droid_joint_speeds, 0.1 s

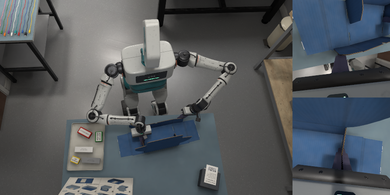R joints 65 35 -71 113 55 -95 71, 484 -129 18, 33 0 -94, -1 -100 0, 2. L joints 88 67 -99 122 100 -60 50, 372 170 27, 0 -44 -90, 0 -90 44, 0. Torso joints 291. Base. Camera 814 -216 1654, -37 11 -92, 22 98 2

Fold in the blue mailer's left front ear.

[0.00, 0.00, 0.00, 0.00, 0.00, 0.00, 0.00, 1.00, -0.02, -0.13, 0.07, -0.29, 0.12, -0.07, -0.17, 1.00, 0.000, 0.000, 0.000, 0.00]
